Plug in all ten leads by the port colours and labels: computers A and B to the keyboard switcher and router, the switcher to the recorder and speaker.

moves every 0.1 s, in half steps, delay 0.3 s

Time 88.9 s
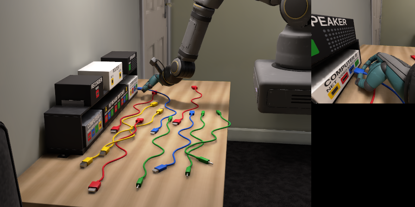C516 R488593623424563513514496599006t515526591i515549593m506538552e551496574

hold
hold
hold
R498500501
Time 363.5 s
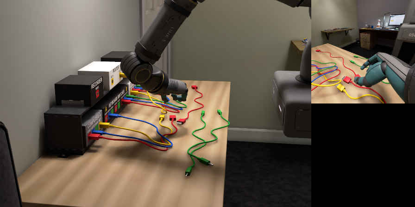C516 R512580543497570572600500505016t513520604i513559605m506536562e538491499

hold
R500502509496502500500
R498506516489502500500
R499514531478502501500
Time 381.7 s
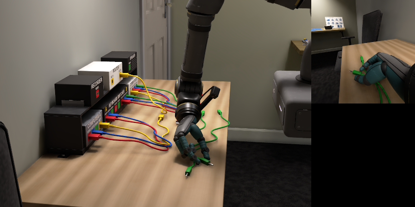C516 R525597479547569446425500434009t514524605i513554605m505537562e538493504

Rt498506500i500493500
Rt499506499i501492499
Rt499504499i501493498
R503504501t500510496i502487495m500500499
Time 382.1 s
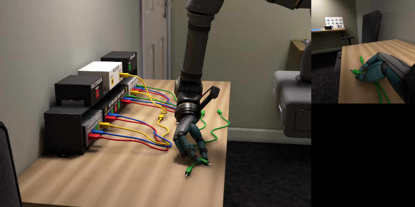C516 R524597479547569446425500434002t514529605i514551607m505537562e538493504

Rt500515494i503482493m500500497
Rt500518493i503481492
Rt500517493m500500497
Rm500500497
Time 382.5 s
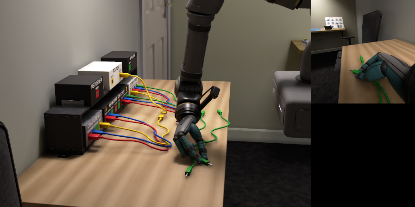C516 R525597479547570446425500434000t515531605i514548606m505537562e538493504

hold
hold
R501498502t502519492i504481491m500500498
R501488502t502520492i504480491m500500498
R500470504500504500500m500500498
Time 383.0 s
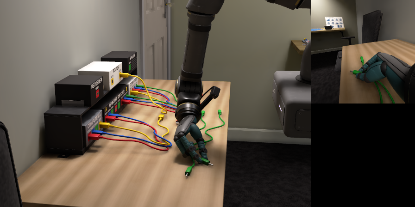C516 R525597479547569446425500434000t514531605i513547606m505537557e538493504

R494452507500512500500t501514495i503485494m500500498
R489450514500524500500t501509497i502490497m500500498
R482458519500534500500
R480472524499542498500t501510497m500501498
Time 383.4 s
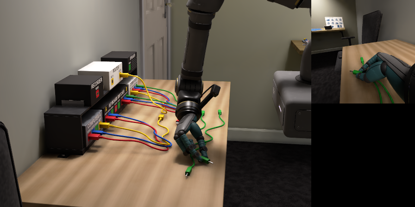C516 R525595479547570446424500435000t514531605i513547606m505537555e539491504

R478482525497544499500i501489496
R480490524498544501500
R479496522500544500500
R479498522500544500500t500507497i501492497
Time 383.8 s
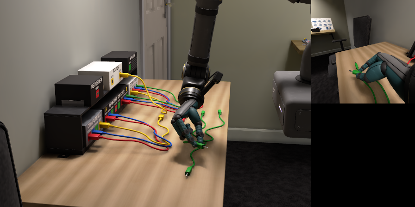C516 R522587482536570438413500450000t514531605i514548606m505537553e543483506

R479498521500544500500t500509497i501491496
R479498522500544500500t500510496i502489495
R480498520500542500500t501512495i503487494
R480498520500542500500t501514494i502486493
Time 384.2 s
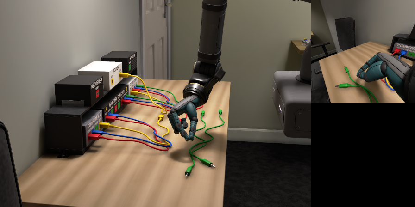C516 R517586486518569430403500476000t514535604i514543605m505538552e546481509

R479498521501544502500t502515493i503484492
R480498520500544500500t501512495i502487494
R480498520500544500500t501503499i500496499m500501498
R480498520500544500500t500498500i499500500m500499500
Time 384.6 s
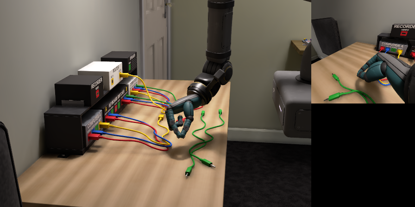C516 R513586489498569428400500503000t513535603i514542604m505538552e547479511

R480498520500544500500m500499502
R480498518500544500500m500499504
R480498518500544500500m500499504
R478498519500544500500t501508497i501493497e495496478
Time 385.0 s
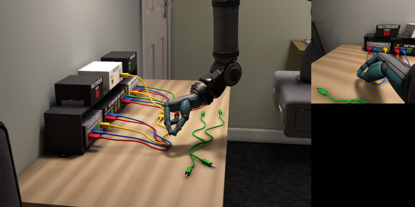C516 R509586493480569431404500527000t513535603i516543605m505539551e548478511

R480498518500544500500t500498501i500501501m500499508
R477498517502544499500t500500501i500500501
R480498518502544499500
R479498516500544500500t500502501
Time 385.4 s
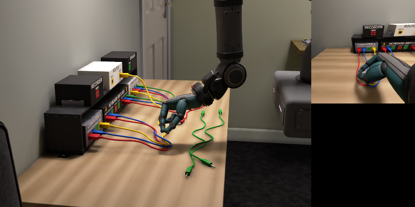C516 R504585497460569440417500556000t513533603i515543605m505537556e548477509

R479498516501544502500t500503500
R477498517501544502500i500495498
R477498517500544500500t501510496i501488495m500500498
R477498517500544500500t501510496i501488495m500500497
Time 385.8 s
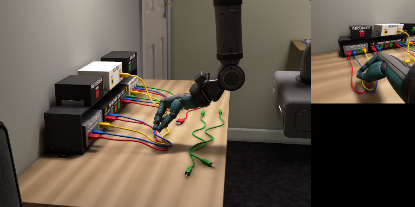C516 R500585500445570453435500576000t512533604i515544606m505536562e547476505

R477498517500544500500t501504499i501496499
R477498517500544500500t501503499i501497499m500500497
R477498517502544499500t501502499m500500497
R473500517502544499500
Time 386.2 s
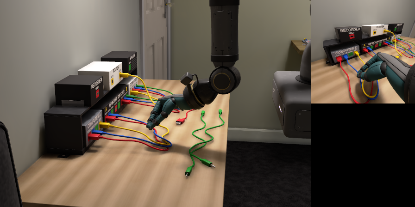C516 R495585504434569470458500591000t512534604i514541605m505536561e546477500

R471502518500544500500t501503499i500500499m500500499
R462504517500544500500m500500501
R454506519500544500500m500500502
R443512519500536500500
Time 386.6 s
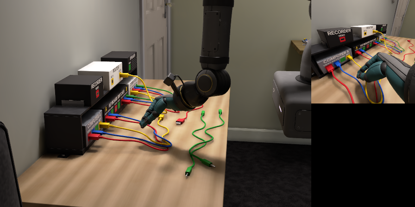C516 R491585507429569490485499599000t512532605i515540605m505536558e544478496

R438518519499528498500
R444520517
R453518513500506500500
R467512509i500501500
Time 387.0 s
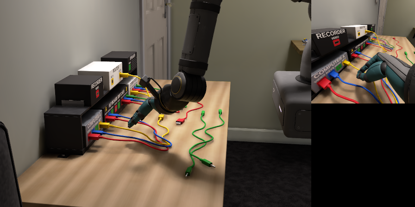C516 R482586511428569509511500599000t512532605i515540605m505536559e541483493

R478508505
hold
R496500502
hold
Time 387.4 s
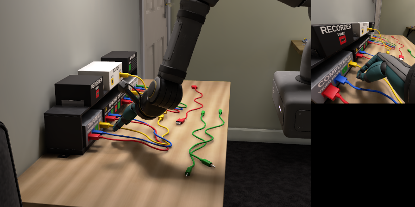C516 R473589514429570513518500598000t512532605i515540605m505536559e538490493

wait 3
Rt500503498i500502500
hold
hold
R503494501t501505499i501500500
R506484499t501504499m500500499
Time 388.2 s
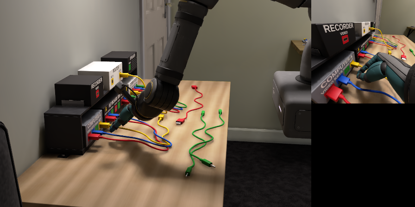C516 R472590514429570513518500598000t512532604i515540605m505536559e537491493

R514468498500498500500t501501500i500504501m500501500
R523454496500492500500t500494500i498511502m500500502
R532450494500480500500t500490500i498517501m500500504
R538454492500468500500i498515501
R539468489500460500500i499509499
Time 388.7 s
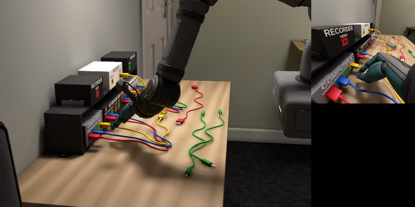C516 R473587513429570513518500598000t512532604i516540605m505536559e539488493

R534482489500456500500t501498500i499503499
R531492490500454500500t501500500
R527498492500456500500
R526500490498456501500t500501500
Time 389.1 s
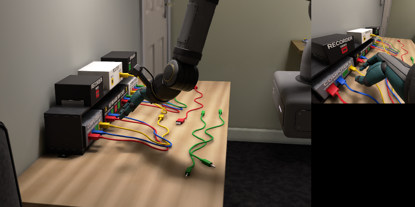C516 R478580512428569503504500600010t512523604i514554606m505536562e545477494

R526500490497456499500
R526500490499454498500
R524498489500454500500
R524500489500454500500
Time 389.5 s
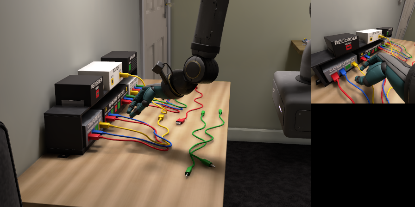C516 R485578509431569481473499596011t512523604i513556605m505537563e548473498

R524500489500456500500t500501500
R524500489500456500500
R523500487498454501500
R523500487498454501500
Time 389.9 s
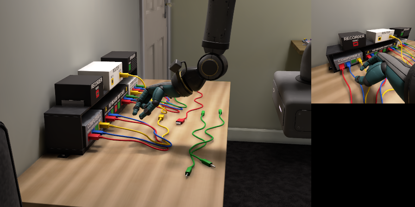C516 R489578506439570462447500585011t512523604i513556605m506537563e551472505

R523500487500454500500
R523500487500454500500
R523500487500454500500
R523500487500456500500
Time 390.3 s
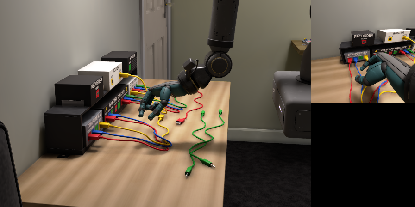C516 R494578503452569446425500567010t513524604i513556605m505537563e554472511

R523500487500456500500
R522500486500456500500
R522500486499454498500
R522500486499454498500
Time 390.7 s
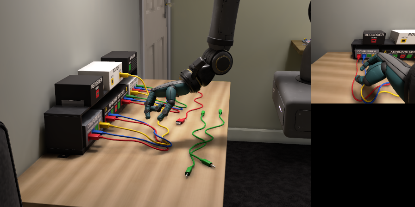C516 R498578501467569436411500546010t513524604i513556605m506537563e556472516

R522500486500454500500
R522500486498456501500
R521500484498456501500
R521500484500456500500
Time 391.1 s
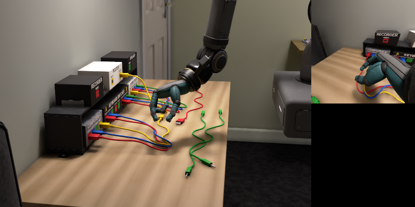C516 R504578498488570429401500516010t513524604i513556605m506537563e556473518

R523500483500454500500
R523500483500454500500
R523500483499456498500
R522502481500456500500
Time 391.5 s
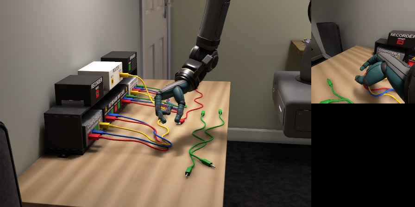C516 R508578495508569428401499488010t513524604i513556605m506537563e554476518

R520504482500456500500
R519508483500460500500
R518512485500466500500
R511514491500476500500
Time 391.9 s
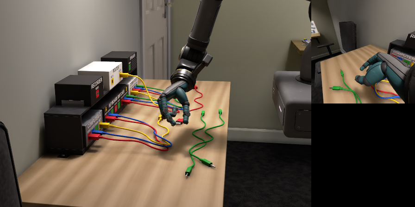C516 R513579492528569434408500461010t513524604i513556605m505537563e551478517

R506514495
R502510499
hold
hold
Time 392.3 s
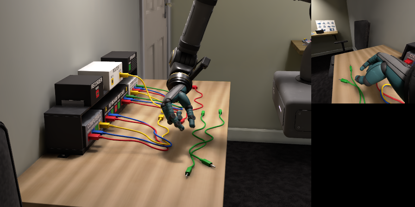C516 R517581489542569441419499441010t513524604i513556605m506537563e548481515

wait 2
R504504494
R510512484500498500500
R523526468
R532536455500496500500
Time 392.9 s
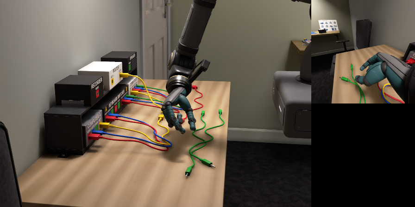C516 R517582489543569442420500440010t513524604i513556605m505537563e547482515

R537546450500496500500
R535548451
R525548467500498500500
R514542483
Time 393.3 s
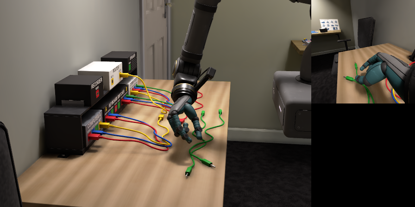C516 R522587483544569443421500439010t513524604i513556605m506537563e546484515

R505532496
R500520500
R498510501
hold
